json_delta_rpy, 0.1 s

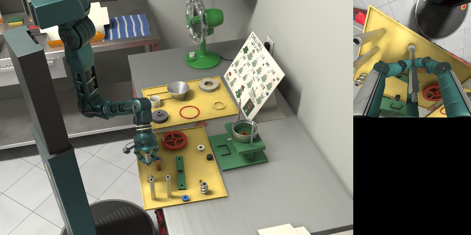R 176 -273 124, 0 0 -100, 37 93 0, 6, tips 0 -9 151, 11 6 152, -10 6 152. Base. Camera -313 -1377 1356, 38 66 -64, 85 -53 -4

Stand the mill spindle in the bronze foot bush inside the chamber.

{"arm": {"position": {"x": 0.1, "y": -0.1, "z": 11.4}, "grip": 0.00}}
